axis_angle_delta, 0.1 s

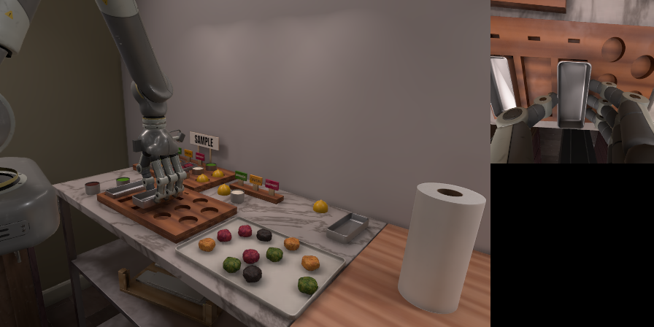R 442 165 64, 0 -1 -100, 19 -98 1, 49, tips 0 -37 175, 30 36 178, 0 36 178, -30 36 178. Base. Camera 85 -621 392, 63 73 -28, 76 -65 3

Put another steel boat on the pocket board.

position: -0.2 0.1 -0.4; rotation: -0.99 0.17 0.00 3.0; gripper: 3.4; thumb: 0.0 2.7 -0.8; index: 0.0 -1.6 -0.3; middle: 0.0 -1.6 -0.3; ring: 0.0 -1.6 -0.3
base: 0.0 0.0 0.0
